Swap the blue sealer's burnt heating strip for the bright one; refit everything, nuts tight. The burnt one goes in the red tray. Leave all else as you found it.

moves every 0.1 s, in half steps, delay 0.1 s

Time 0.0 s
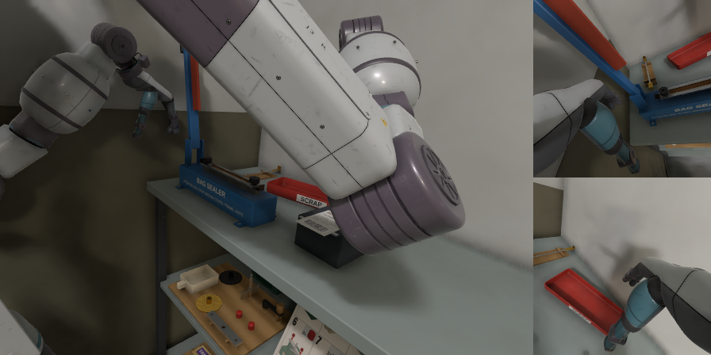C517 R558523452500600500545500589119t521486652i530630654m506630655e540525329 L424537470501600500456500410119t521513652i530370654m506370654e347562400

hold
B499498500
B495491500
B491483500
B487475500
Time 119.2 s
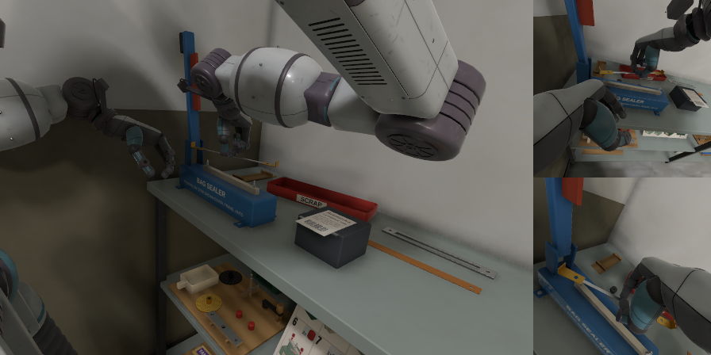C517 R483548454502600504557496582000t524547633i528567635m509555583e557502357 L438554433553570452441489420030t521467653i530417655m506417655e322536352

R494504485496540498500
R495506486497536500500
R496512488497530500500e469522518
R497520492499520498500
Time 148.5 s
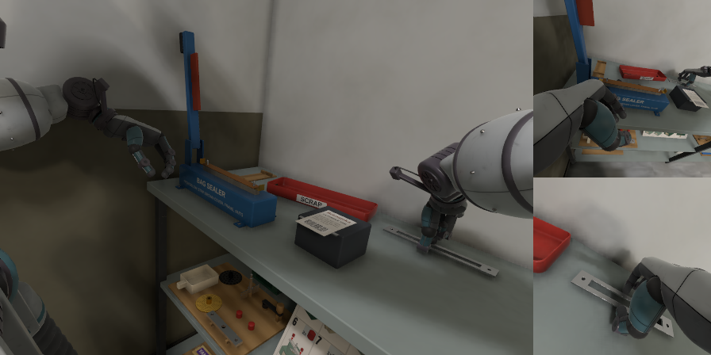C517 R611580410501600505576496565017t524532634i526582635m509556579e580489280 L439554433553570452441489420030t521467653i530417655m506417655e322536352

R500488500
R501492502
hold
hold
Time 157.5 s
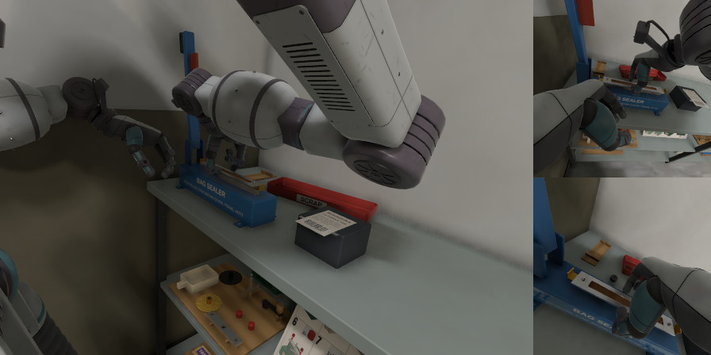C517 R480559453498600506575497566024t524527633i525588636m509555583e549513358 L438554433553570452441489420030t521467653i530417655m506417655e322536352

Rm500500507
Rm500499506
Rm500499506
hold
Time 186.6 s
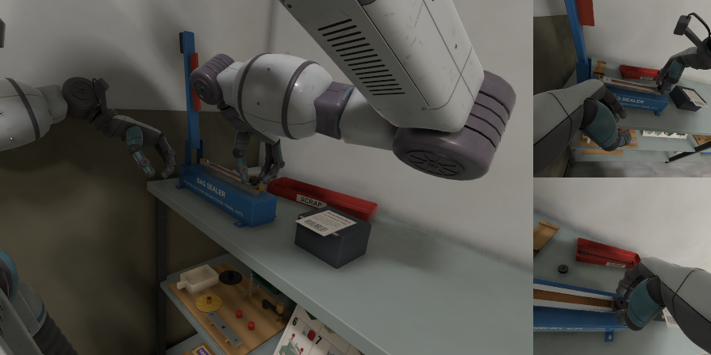C517 R500553430500600500593500537036t519530653i534587654m510585655e562505346 L438554433553570452441489420030t521467653i530417655m506417655e322536352

hold
Rt501501500
hold
hold
R500492500e505490504
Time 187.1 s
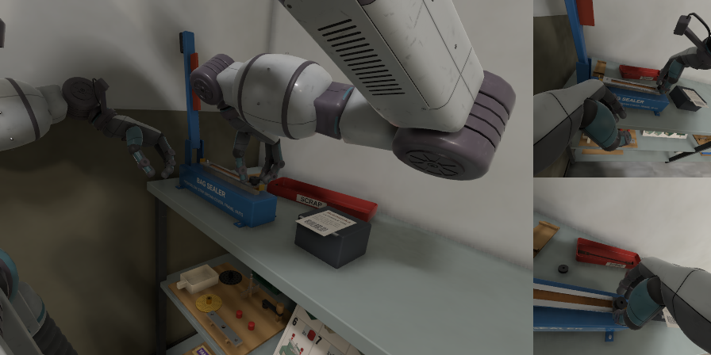C517 R500553430500600500593500537034t521530653i534585655m510585655e562505347 L438554433553570452441489420030t521467653i530417655m506417655e322536352

R500484500e510478510
R500476507500496500500e515460516
R498474514498488501500e515458516
R499478526500478500500e517460512
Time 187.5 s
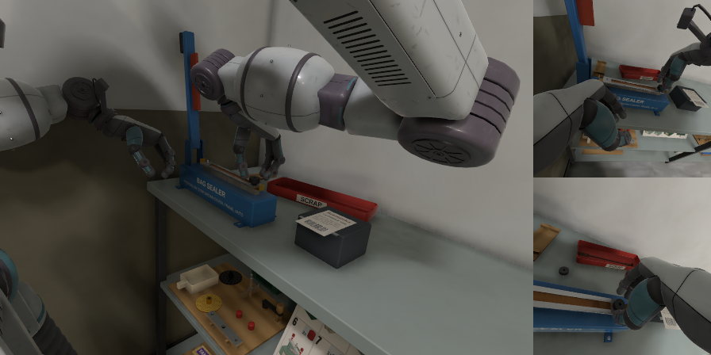C517 R500548432500600500592500540034t521530653i534585655m510585655e564498349 L438554433553570452441490420030t521467653i530417655m506417655e322536352

R497488535500470500500e515466506
R497496542500466500500e514468505
R498494547501462502500e514466502
R498502547501460502500e514470499
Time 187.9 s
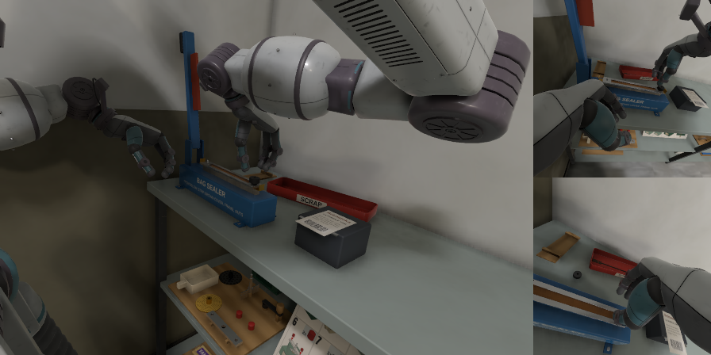C517 R499547440500600500580500560034t521530653i534585655m510585655e567492351 L438554433553570452441489420030t521467653i530417655m506417655e322536352

R499500548501460502500e514472499
R497498550501462502500e513472500
R496500548501462502500e510474500
R495500546501460502500
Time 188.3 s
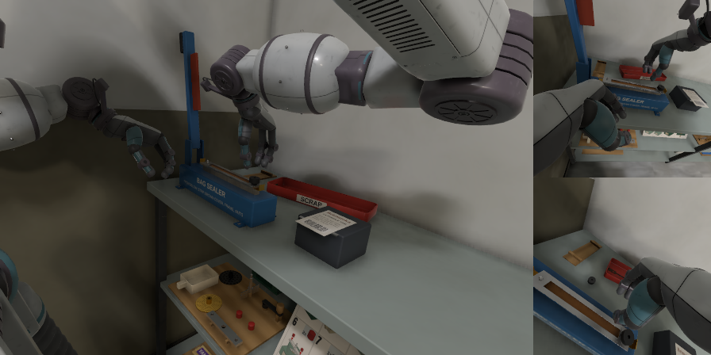C517 R499547449500600500561500579034t521530653i534585655m510585655e569486352 L438554433553570452441489420030t521467653i530417655m506417655e322536352

R498498547501460502500
R498500547501460502500
R496500548501460502500e506478505
R497500550501460502500e504474509
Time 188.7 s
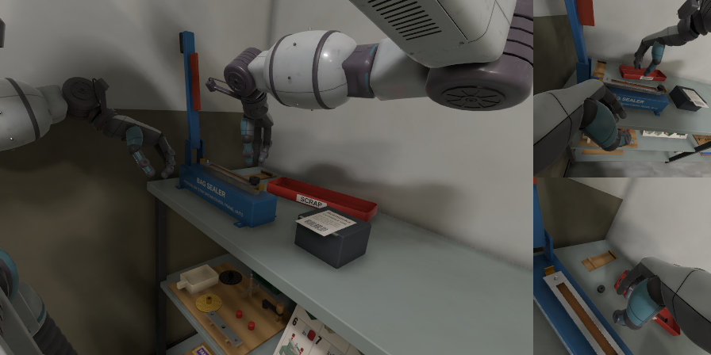C517 R498547459500600499537500593034t521530653i534585655m510585655e570481353 L438554433553570452441489420030t521467653i530417655m506417655e322536352

R496500548501460502500e503476510
R496500548501460502500e501478512
R496500548501460502500e499478516
R499500548501462502500e496476518
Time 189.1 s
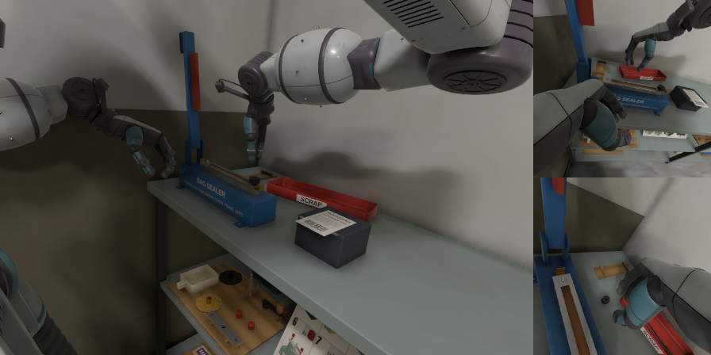C517 R497547468501600499510501600034t521530653i534585655m510585655e570476356 L438554433553570452441489420030t521467653i530417655m506417655e322536352

R498504547501462502500e493476520
R497518542501460502500e490484520
R497536532501460502500e489496518
R500564520501462502500e490512513
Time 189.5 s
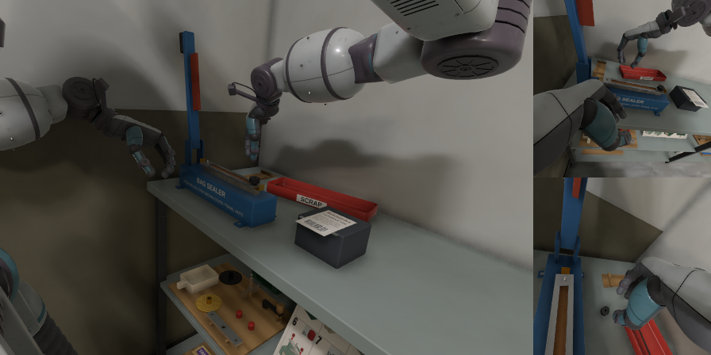C517 R497550477501600500482501598034t521530653i534585655m510585655e568472360 L438554433553570452441489420030t521467653i530417655m506417655e322536352

R500584510501466502500e488526511
R500592503501472502500e486534508
R501580502501480502500
R501556502
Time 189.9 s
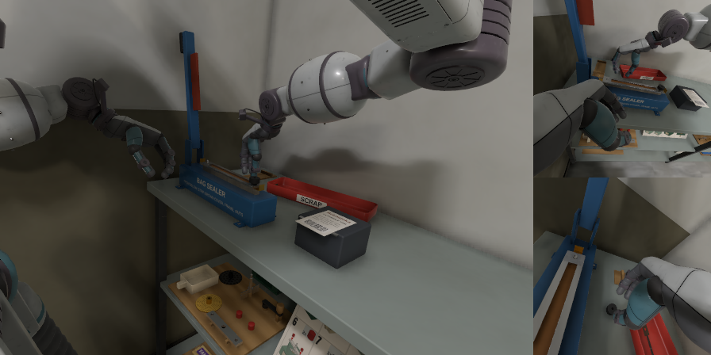C517 R497568478500600500462500592034t521530653i534585655m510585655e566477363 L439554433553570452441490420030t521467653i530417655m506417655e322536352

R499536498
R499516498
hold
hold
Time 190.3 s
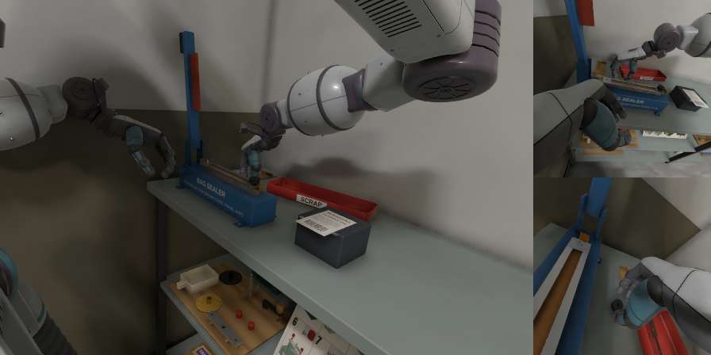C517 R497571478500600500462500592034t521530653i534585655m510585655e565480363 L438554433553570452441489420030t521467653i530417655m506417655e322536352

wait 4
R500504500
R498510501
R498518501
R500522500
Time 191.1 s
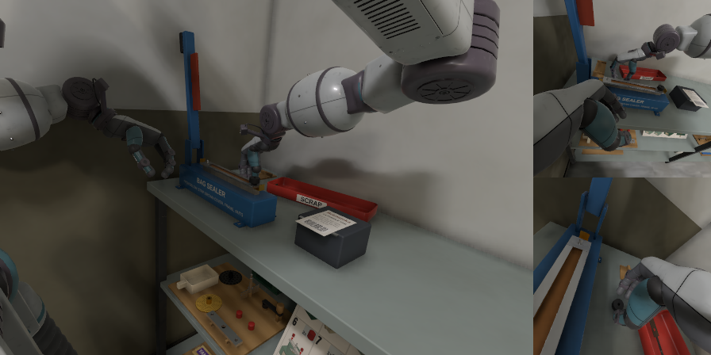C517 R497573478500600500462500593034t521530653i534585655m510585655e564482363 L438554433553570452441489420030t521467653i530417655m506417655e322536352

R500520500
R499516498
hold
hold
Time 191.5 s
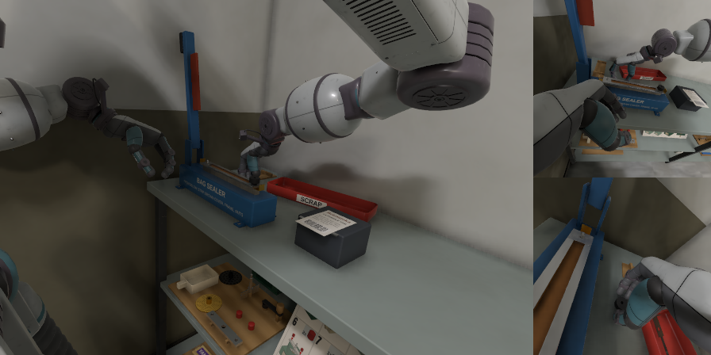C517 R496576478500600500462500592034t521530653i534585655m510585655e563484363 L438554433553570452441489420030t521467653i530417655m506417655e322536352

hold
Rt500502500i500497500m499498500
Rt500505500i500494500m499494500
Rt500508500i500494500m500491500
Ri500494500m500495500
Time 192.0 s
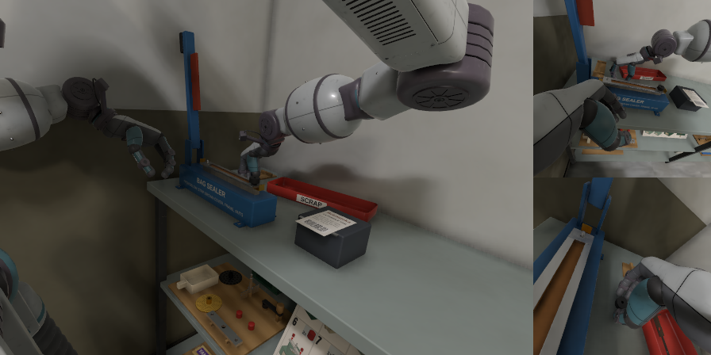C517 R497576478500600500462500593025t521535653i534580655m509580655e563484363 L438554433553570452441489420030t521467653i530417655m506417655e322536352

Ri500494500m500494500
Rt500501499i500498499m500498499
Rt501507498i499497498m500496498
Rt501510497i499497498m500496498
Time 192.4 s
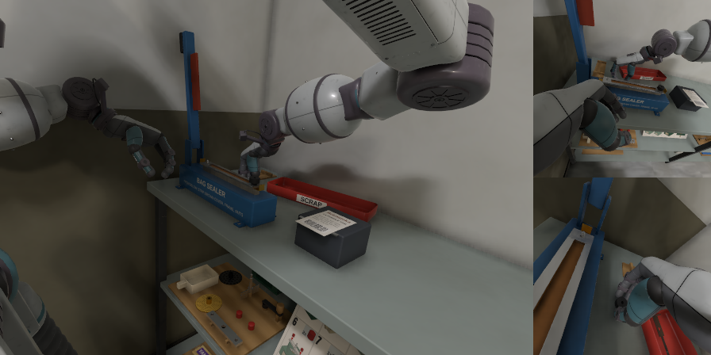C517 R497576478500600500462500593020t521536653i534577654m509577654e563484363 L438554433553570452441489420030t521467653i530417655m506417655e322536352

hold
Rt501509498i499496499
hold
R500490500
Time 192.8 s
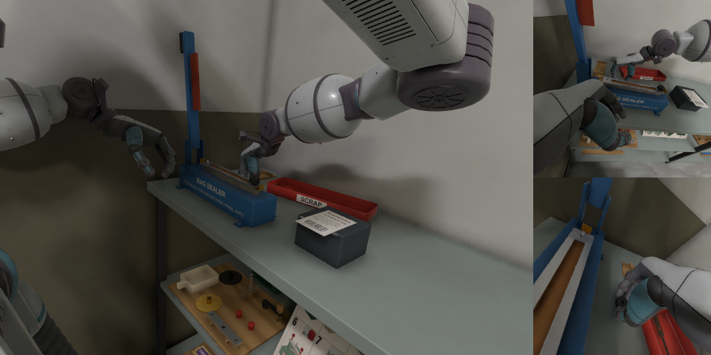C517 R497576478500600500462500593019t522538653i533578654m509577654e563484363 L438554433553570452441489420030t521467653i530417655m506417655e322536352

R500482500t500508498
R501474502e507478502
R500478500
R498484501
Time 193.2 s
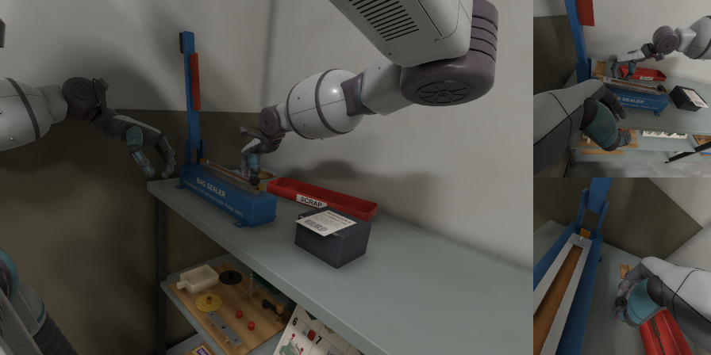C517 R497572478500600500462500593019t522538653i533578654m509577654e564480363 L438554433553570452441489420030t521467653i530417655m506417655e322536352

hold
hold
hold
R500492500
R500480500
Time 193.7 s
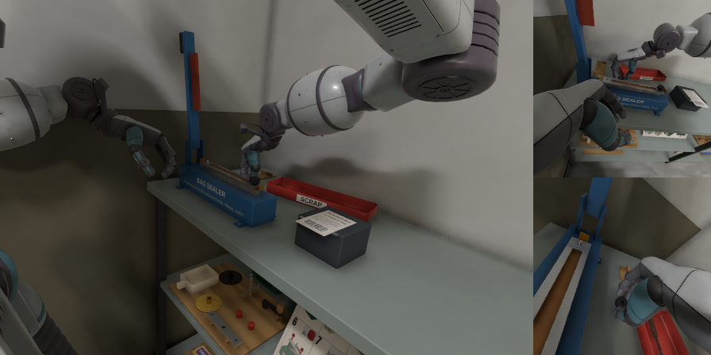C517 R496571478500600500462500593019t522538653i533578654m509577654e565480363 L438554433553570452441489420030t521467653i530417655m506417655e322536352

R502458499500502500500
R500438500500508500500
R497416500500516500500e515462496
R490406497500522500500e513458498
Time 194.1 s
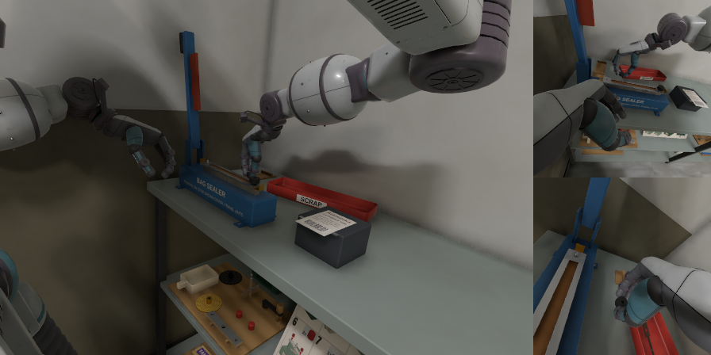C517 R496560478500600500467499594019t522538653i533578654m509577654e567475362 L438554433553570452441489420030t521467653i530417655m506417655e322536352

R470418493499526498500t500509498i500495499m500495498
R443442488499528498500t500510498i500494499
R414472482500528500500t500512497m499494498
R396490478500528500500i499494498e463532541
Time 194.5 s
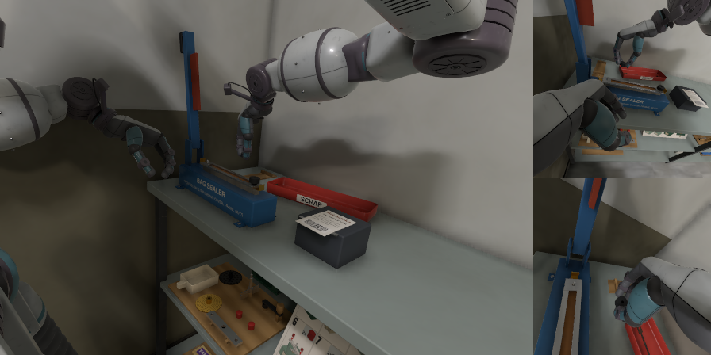C517 R487547476500600500486500599019t522538653i534577655m509577654e566473364 L438554433553570452441489420030t521467653i530417655m506417655e322536352

R388500477500528500500t500513496i499493498m499492497e453534551
R394502480499526498500
R421508485499520498500
R450512490500512500500
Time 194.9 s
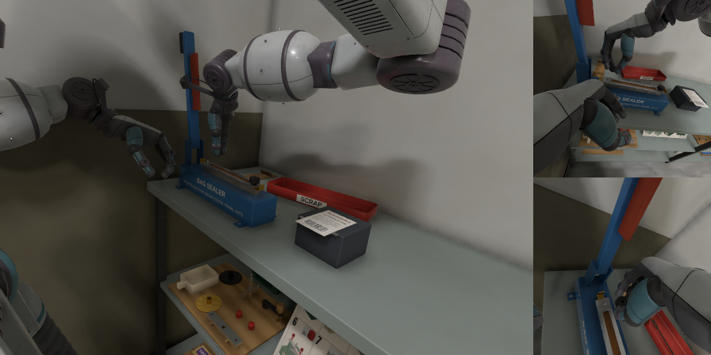C517 R466547472500600500503500600017t522539653i534576654m508576654e556480374 L438554433553570452441489420030t521467653i530417655m506417655e322536352

R478516494500506500500
R492512496
hold
hold
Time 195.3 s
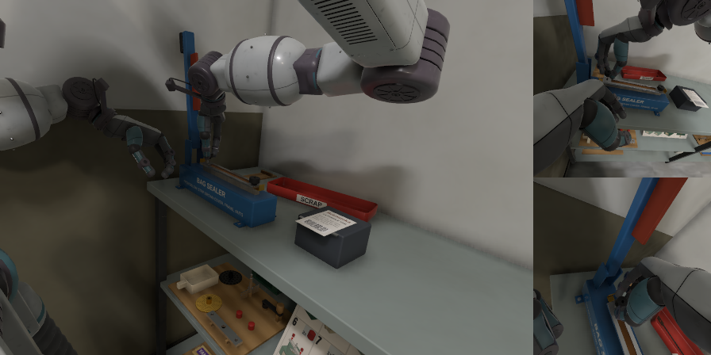C517 R463549471500600500506500600017t522539653i534576654m508576654e554483375 L439554433553570452441489420030t521467653i530417655m506417655e322536352

hold
hold
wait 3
R499504498
R498508497
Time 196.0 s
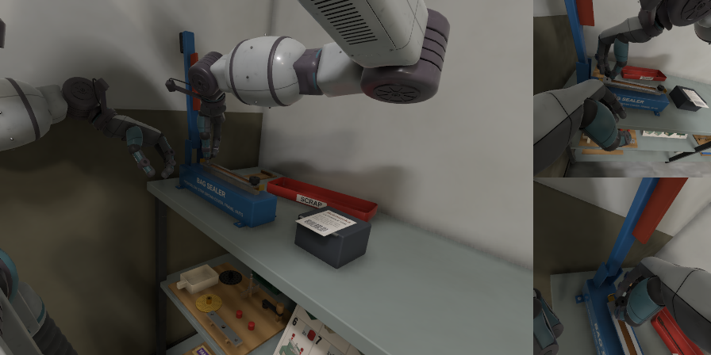C517 R463550471500600500506500600017t522539653i534576654m508576654e554483375 L438554433553570452441489420030t521467653i530417655m506417655e322536352

R498508497
R499506498
R500508500
R500510500
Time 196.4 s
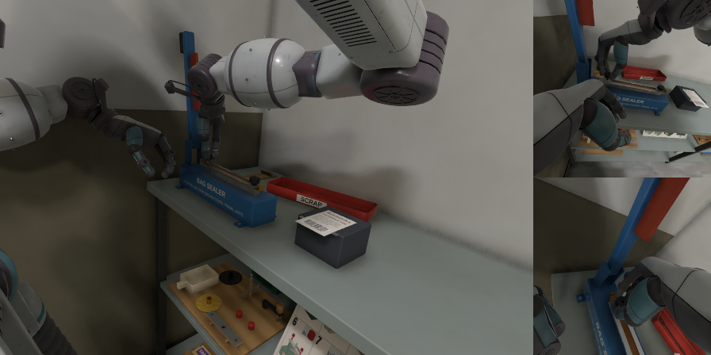C517 R463551471500600500506500600017t522539653i534576654m508576654e554484374 L438554433553570452441489420030t521467653i530417655m506417655e322536352

R500508500
Rt499510498m500494498
Rt499512497
Rt499513497m500493498
Ri498494498
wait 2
R500502500500532500500e480516513
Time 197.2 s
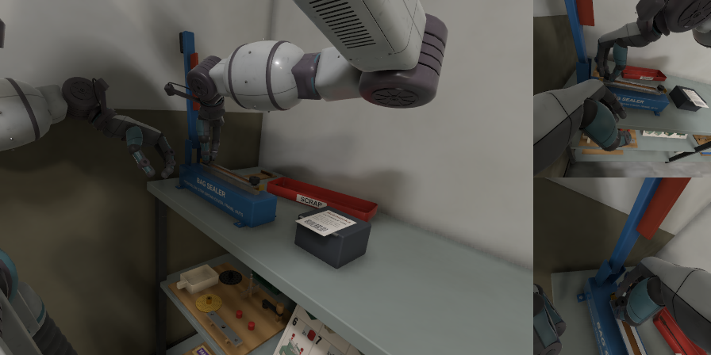C517 R463552471500600500506500600017t521538653i534576654m509576655e554485374 L438554433553570452441489420030t521467653i530417655m506417655e322536352

R500502500500566500500
R500502500500584500500e438548537
R500502500499582498500t499510498i499495499m500495498
R500502500500554497500t500503499i500498499m500498499
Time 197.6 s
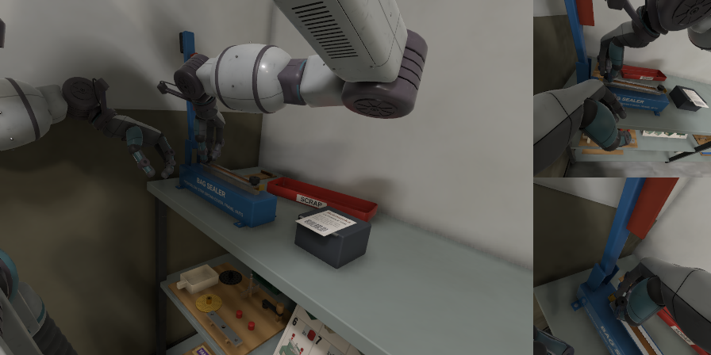C517 R463552471498600500553501585017t521538653i534576654m509576655e544493380 L438554433553570452441489420030t521467653i530417655m506417655e322536352

Rt501500500i500501500m500501500
Rt501499500
Ri500501500m500501500
Rt500499500i500501500m500501500
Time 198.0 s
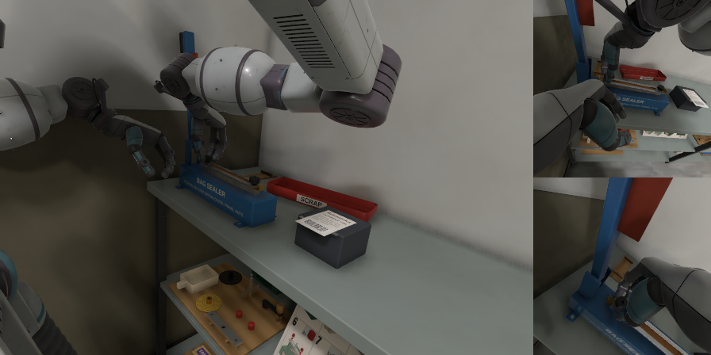C517 R463552471500600501560500580021t522537653i534578654m509577655e541495381 L438554433553570452441489420030t521467653i530417655m506417655e322536352

Rt500497500i500503500m500503500
Rt500493500i499507500m500509500
Ri499507500m500507500
Rt500497500i500504500
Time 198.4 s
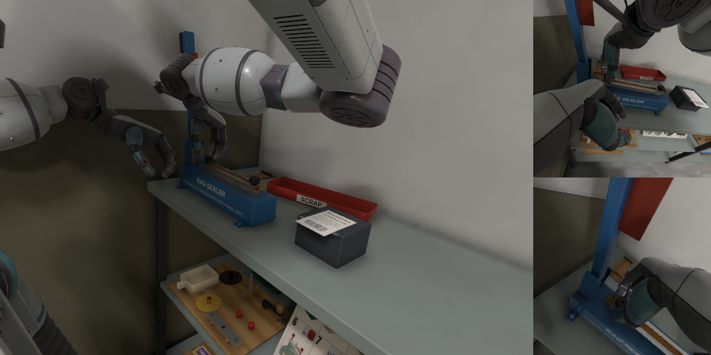C517 R463552471500600500561500580030t521532653i534583654m509583655e541495381 L438554433553570452441489420030t521467653i530417655m506417655e322536352

Ri500501500
R500500500
hold
R504494505
R506490511e496508498
R506488518e490516497
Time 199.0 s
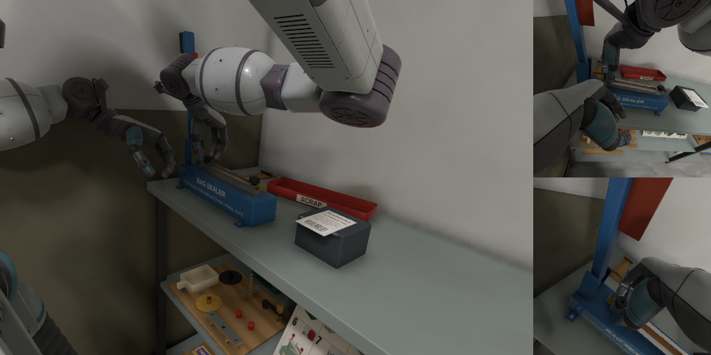C517 R463551471500600501560500580034t521530653i534585654m509585655e541495381 L438554433553570452441489420030t521467653i530417655m506417655e322536352

R504494522500502500500e484522499
R503496528500504500500e482512506
R502500529500508500500t501505499
R507500530t502508499
